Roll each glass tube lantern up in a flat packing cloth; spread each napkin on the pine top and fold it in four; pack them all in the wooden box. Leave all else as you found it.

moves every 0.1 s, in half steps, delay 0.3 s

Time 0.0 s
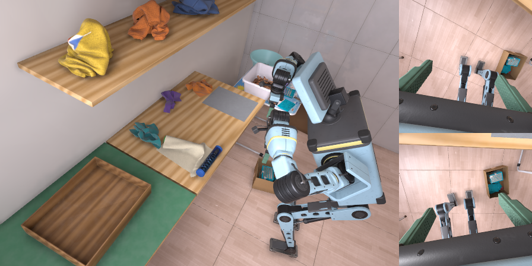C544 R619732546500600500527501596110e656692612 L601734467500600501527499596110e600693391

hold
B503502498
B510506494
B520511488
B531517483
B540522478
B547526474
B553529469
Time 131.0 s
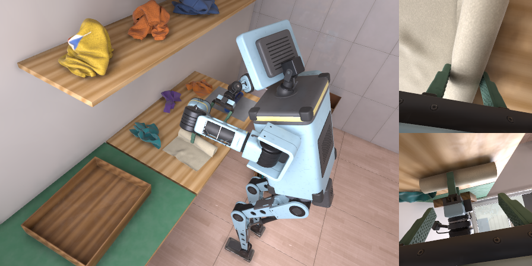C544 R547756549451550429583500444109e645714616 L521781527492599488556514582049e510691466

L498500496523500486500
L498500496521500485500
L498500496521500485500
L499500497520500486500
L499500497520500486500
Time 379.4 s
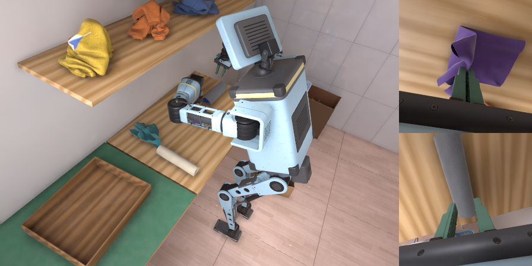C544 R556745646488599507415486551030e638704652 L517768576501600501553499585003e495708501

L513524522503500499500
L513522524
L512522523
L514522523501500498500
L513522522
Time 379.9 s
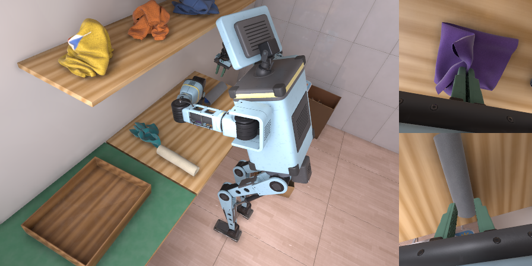C544 R556745646488599507415486551030e638704652 L521774582501600503553497585003e499712506

L513520522503500499500
L512518519503500499500
L510514515
L505510510
hold
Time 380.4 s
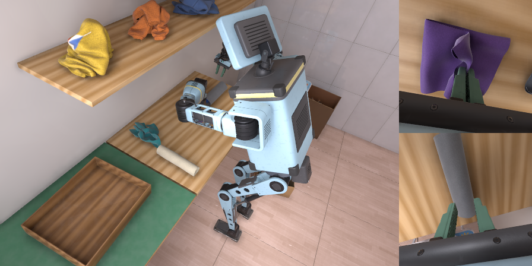C544 R556745646488599507415486551030e638704652 L524780588502600504553496585003e505715511

hold
hold
L501500503
L501500505e501494505
L505502508e503494507
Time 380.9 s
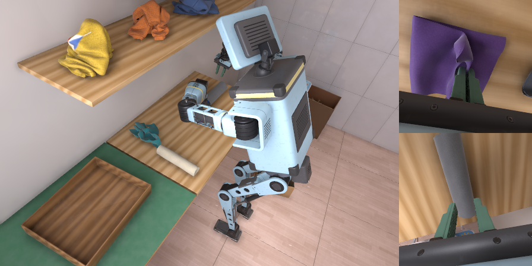C544 R556745646488599507415486551030e638704652 L526783590502600504553495585003e507717513

L505500508500500500505
L507500509
L507500509500500500515
L508500510
L507500511500500500527
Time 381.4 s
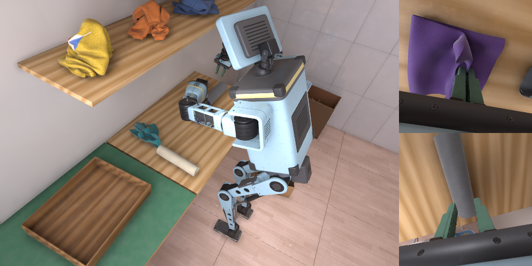C544 R556745646488599507415486551030e638704652 L527783592503600504552495585003e507716515

L507500511
L507500511500500500519
L506500513
L508500514
L510500515
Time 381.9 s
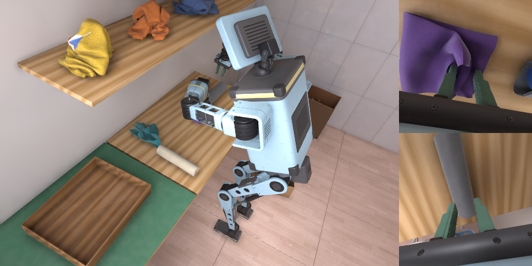C544 R556745646488599507415486551030e638704652 L529783595503600504552495585035e510716517

L511500516
L510500518
L510500518
L512500519
L512500519
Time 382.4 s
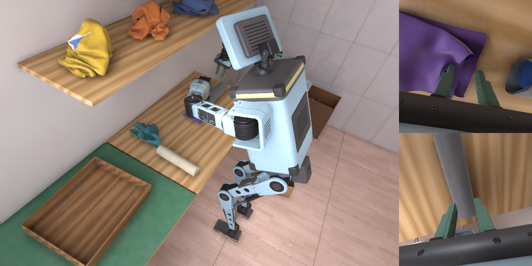C544 R556745646488599507415486551030e638704652 L531783599503600504553495585036e514716521

L512500519
L510500518
L509500512
L503500507
hold
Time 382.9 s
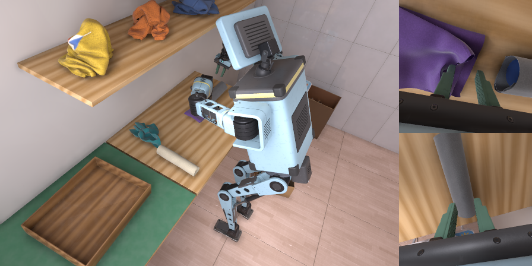C544 R556745646488599507415486551030e638704652 L534783604503600504552495585036e519716526

hold
hold
L500492500
L500484500
L500474500
L498466499501502498500
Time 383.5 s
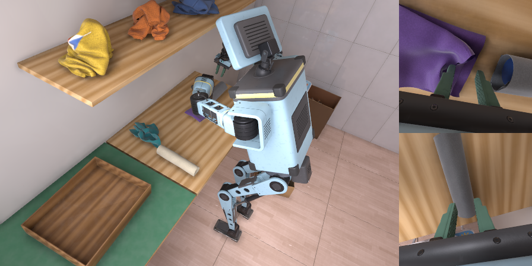C544 R556745646488599507415486551030e638704652 L535782605502600504552495585036e521715527

L498462496e481476496
L495462492
L492460481499502502500
L488460469496504502500
L483458462496504502500
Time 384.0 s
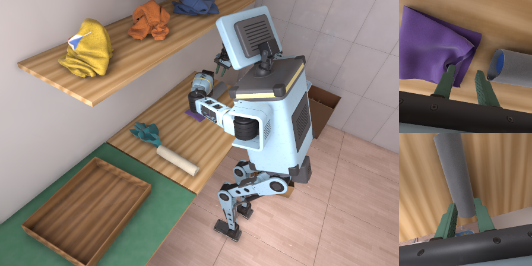C544 R556745646488599507415486551030e638704652 L534773604503600505553494584036e517710526

L483458459496506502500
L482458456496506502500
L483460459497504501500
L486466466497504501500
L491476476
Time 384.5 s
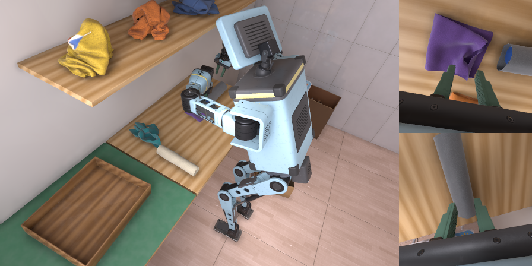C544 R556745646488599507415486551030e638704652 L531763595501600503557497582036e509706520

L496488488497502501500
hold
hold
hold
L490500497
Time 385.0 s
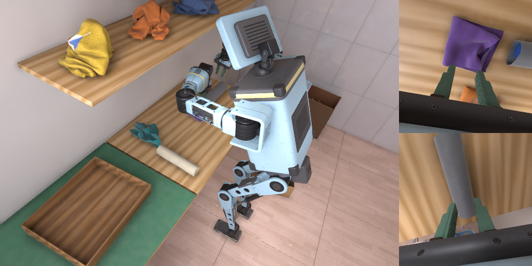C544 R556745646488599507415486551030e638704652 L528757588500600501559500581036e503703515

L480502490500498500500e488492488
L464502483502496501500
L448504478502496504500
L433506471502494504500
L426506467502492504500
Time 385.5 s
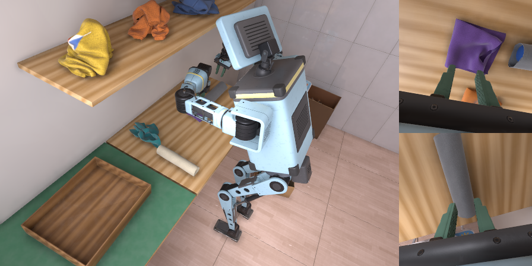C544 R556745646488599507415486551030e638704652 L525757587500600501558500581036e502702514

L423504465502494504500
L423506465502494504500
L421506464501492505500
L421506464501492505500e478492454
L421504464504494505500
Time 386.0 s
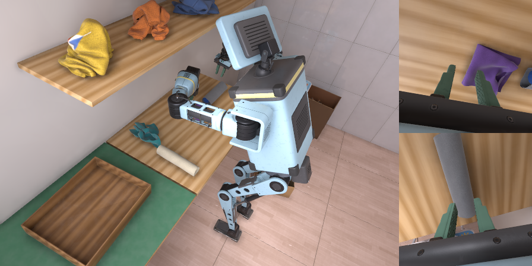C544 R556745646488599507415486551030e638704652 L506758579496600503554499584036e495702503

L421504464504494505500
L425508466501494505500
L427510470501494505500
L430514472502492504500
L434516474502492504500
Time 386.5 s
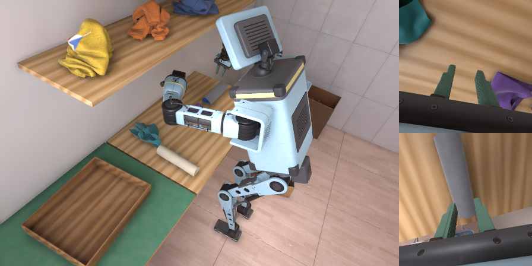C544 R556745646488599507415486551030e638704652 L485759570491599506548499588036e489702490

L439518477501494505500
L441522478501494505500e497502486
L444524480502494504500e497502489
L441524481501492505500
L441524481501492505500
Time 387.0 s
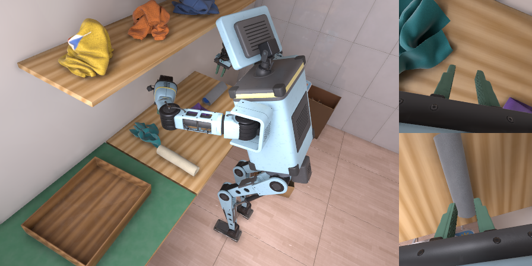C544 R556745646488599507415486551030e638704652 L465764563487599507542500591036e487703483

L444522480502494504500
L449520481502494504500
L457516486501496505500
L470512491
L481508493501498503500
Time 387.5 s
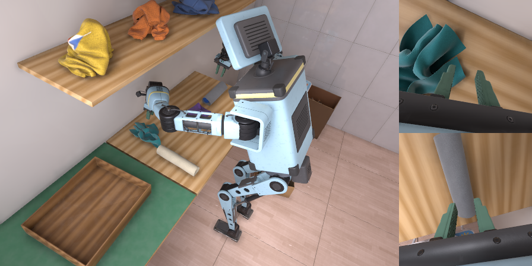C544 R556745646488599507415486551030e638704652 L451770558483598507536499593036e487705482

L490506497
L497502498500498500500
hold
hold
hold
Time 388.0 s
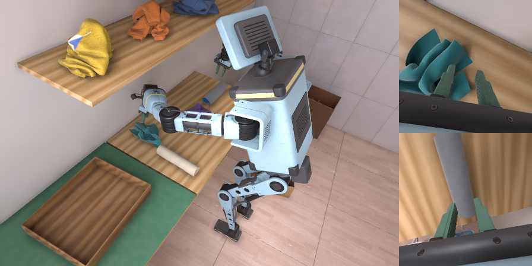C544 R556745646488599507415486551030e638704652 L445772556481598508534500594036e487707482

L499504502
L496508502
L492516505499500497500
L487522506498500496500
L489524507
L490524505498500499500
L493522503498500499500
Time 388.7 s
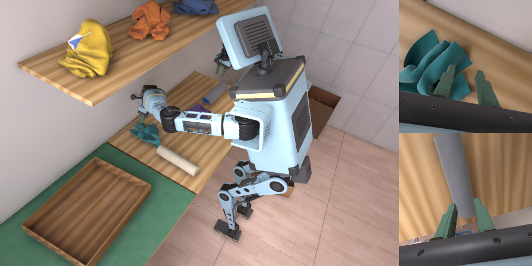C544 R556745646488599507415486551030e638704652 L444774556481598507534500594036e488708484

L496520502
L497516501
L500514500500500500500
L502510501
L500508500
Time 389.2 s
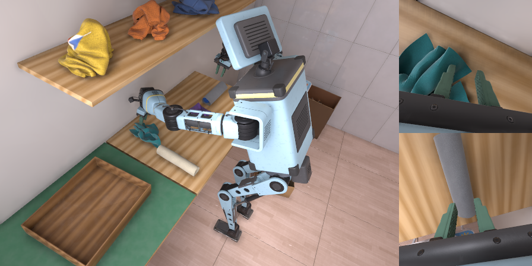C544 R556745646488599507415486551030e638704652 L441781558483598505534501594036e491711491

hold
hold
hold
L503502502500500500503
L508502507
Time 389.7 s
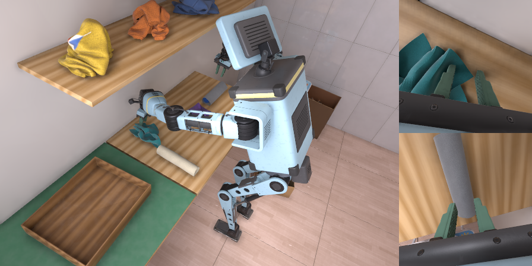C544 R556745646488599507415486551030e638704652 L441783558483598506534501594036e492712492

hold
hold
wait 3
L500506500
L500512500
hold
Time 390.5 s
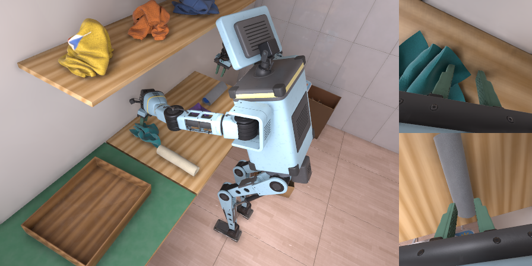C544 R556745646488599507415486551030e638704652 L442783559483598506534501594039e492712492

hold
L501504498500500500496
L499504497500500500492
L499504497
L499504497500500500494
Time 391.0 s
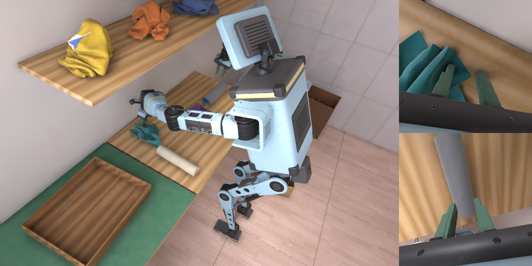C544 R556745646488599507415486551030e638704652 L442784559483598505534501594039e492713493

L499504495
L499504495501500498497
L497504493
L499504495500500500500
hold
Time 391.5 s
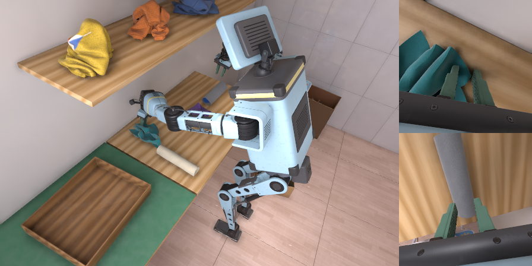C544 R556745646488599507415486551030e638704652 L442784558483598505534501594025e492713492

L499504497
hold
hold
L499504497500500500494
L499504495500500500490
L499504495
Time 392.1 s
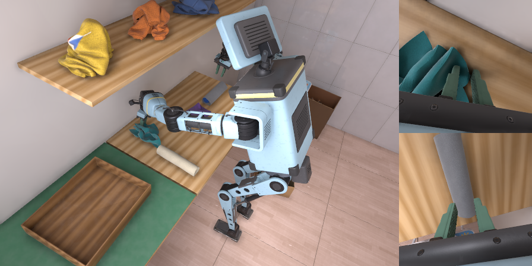C544 R556745646488599507415486551030e638704652 L442784557483598505534501594021e492713491

L499504495500500500494
L498504492500500500494
L498504492
hold
L498504496
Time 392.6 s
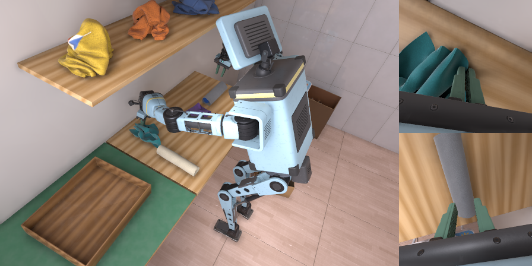C544 R556745646488599507415486551030e638704652 L441784556483598506534501594002e491713489

hold
hold
hold
L501502498
L501496498e497490498
L503490499
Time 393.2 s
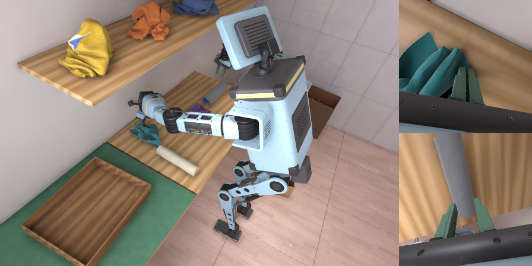C544 R556745646488599507415486551030e638704652 L441784555483598506534500594002e491713488

L503480502
R500500496497500501500 L507474500500504500500
R497500489493498503500 L510466499501508503500
R496498484487498506500 L514460499500514504500
R495496478481498508500 L521454501500520507500
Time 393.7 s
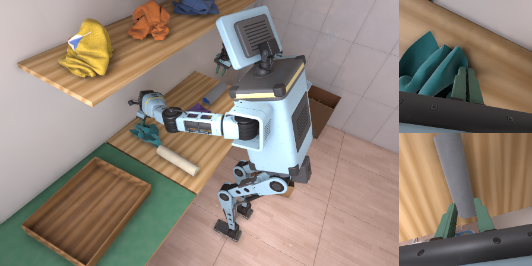C544 R556745646488599507415486551030e638704652 L441782555483598506534501594002e490711487

R492496470477498512500 L526448499499526509500
R491496464474496512500 L527446498499530509500
R491494464473496514500 L529446499501530510500e487468464
R491496464471498513497 L529446499500530512500
R489496463471496513497 L531444500498532511500
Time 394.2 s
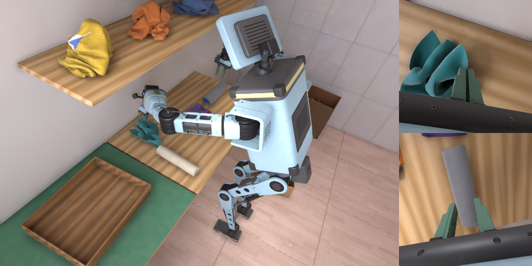C544 R554744641482598493415488551030e640704652 L446771555479597508548503588002e486706479

R489494463471496513500 L531444500498532511500
R491494464474498512500 L532446498498530511500
R492496463475498511500 L534444495497530512500
R490496459477496512500 L536442494496530514500
R488498458477498512500 L538442495495530516500e497464477
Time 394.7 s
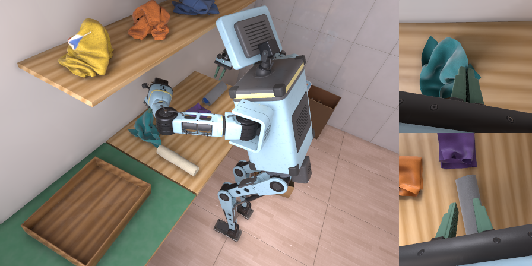C544 R551743631471590468415490551027e644705651 L454755554472595515571510570002e484698470

R489498456478498510500 L539442493492528516500e499460483
R490498459479498511500 L540444491492528516500
R490498459479498511500 L540442491492530516500
R490498459478498510500 L539442493492530516500
R488496458478498510500 L541440494494528517500
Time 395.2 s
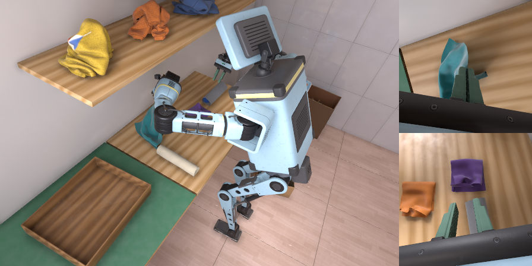C544 R548742619462576447414493551027e646708650 L466738552462590521586525545002e483687462

R490498459479500511500 L542442492495528516500
R490498459480500509500 L543446491493528515500e504462486
R489498461480502509500 L544448489492528514500
R488500462480502509500 L546450486493528512500
R487502464482504510500 L547450484494528510500
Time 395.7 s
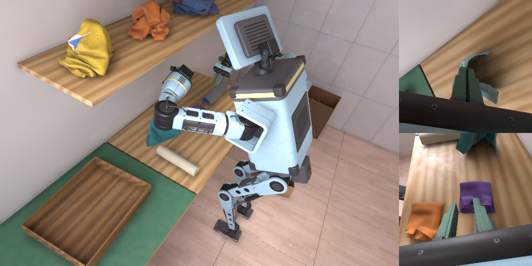C544 R546741609456562435415494552027e647712649 L476724550455585527589540521002e483681460

R487502464483504509500 L547454484492528509500
R488502462483504509500 L549454485492528509500
R487502464483504509500 L549454485492528509500
R488502465481504508500 L550454483492526509500
R488502465481504508500 L550454483494526510500
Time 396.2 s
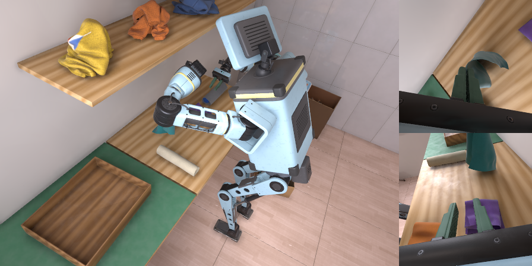C544 R542741599450546427416496554027e646717647 L488711546453582534586551495002e485672456

R487502467483506509500 L547454484494528510500e513464489
R488500469486504508500 L542460485493524508500
R492500474487504506500 L535466488494520506500
R494502483490502505500 L526476492495516504500
R496502488493502503500 L517484494498510503500
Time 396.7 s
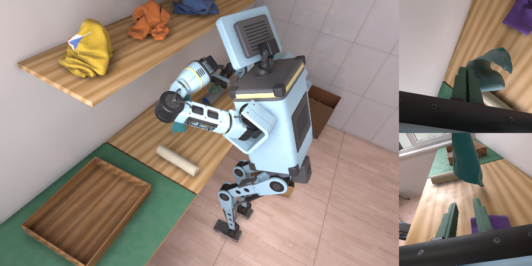C544 R538742589444529423419499558027e646725644 L502698541455579540575558470002e487664453

R497500493 L508492498
hold
hold
hold
hold
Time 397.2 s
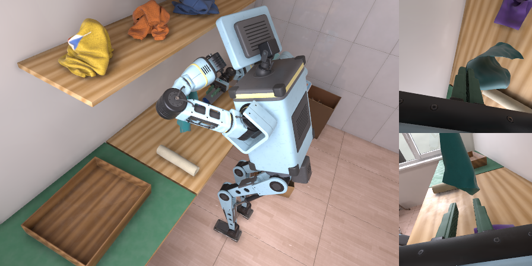C544 R537742585441521422420500560027e645729642 L508692539456579543569560459002e489660452

hold
hold
hold
hold
hold
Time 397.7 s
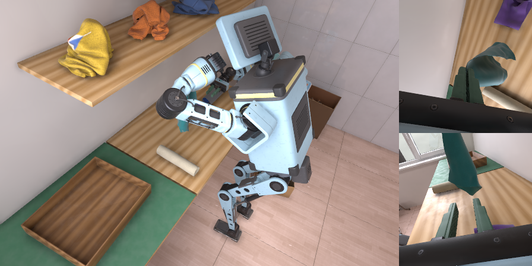C544 R537742585441521422420500560027e645729642 L508692539457579543569560459002e489660452

hold
hold
hold
hold
hold
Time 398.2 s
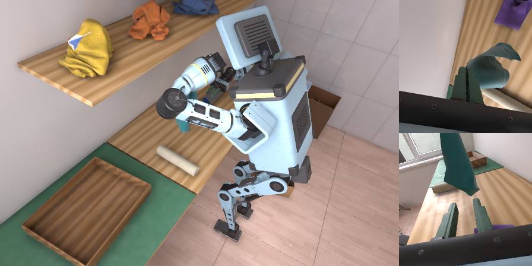C544 R537742585441521422420500560027e645729642 L508692539457579543569560459002e489660452

hold
hold
hold
hold
hold
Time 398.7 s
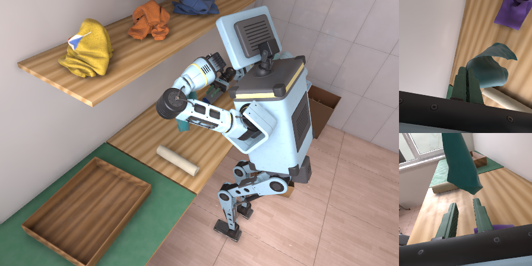C544 R537742585441521422420500560027e645729642 L508692539457579543569560459002e489660452

hold
hold
hold
hold
hold
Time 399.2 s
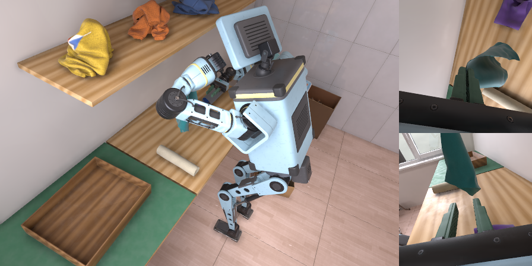C544 R537742585441521422420500560027e645729642 L508692539457579543569560459002e489660452

hold
hold
hold
hold
hold
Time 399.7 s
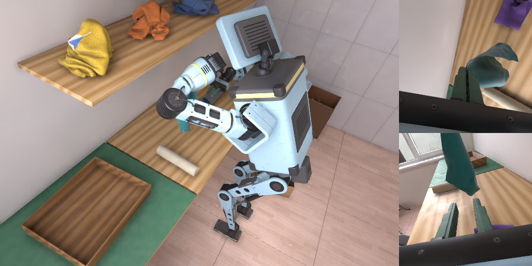C544 R537742585441521422420500560027e645729642 L508692539457579543569560459002e489660452

hold
hold
hold
hold
hold
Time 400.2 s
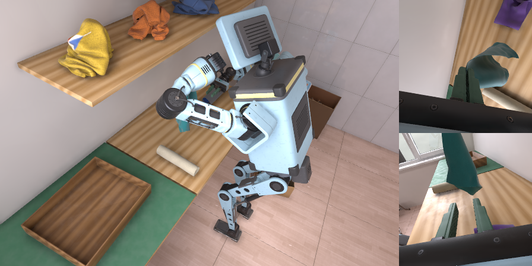C544 R537742585441521422420500560027e645729642 L508692539457579543569560459002e489660452

hold
hold
hold
hold
hold
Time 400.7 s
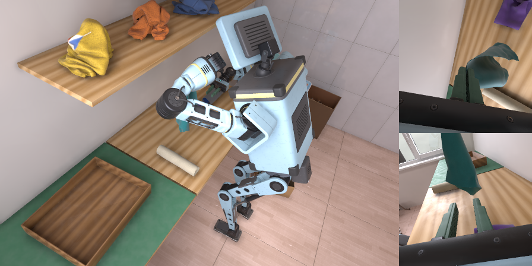C544 R537742585441521422420500560027e645729642 L508692539457579543569560459002e489660452

hold
hold
hold
hold
hold
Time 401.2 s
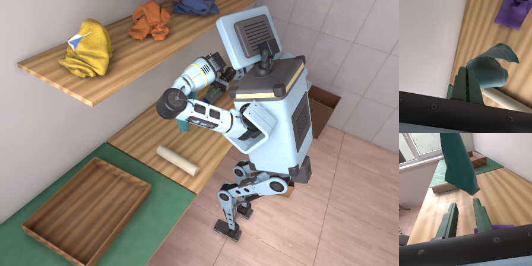C544 R537742585441521422420500560027e645729642 L508692539457579543569560459002e489660452

hold
hold
hold
hold
hold
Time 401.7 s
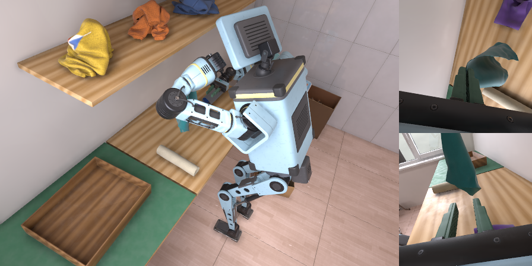C544 R537742585441521422420500560027e645729642 L508692539457579543569560459002e489660452

hold
hold
hold
hold
hold
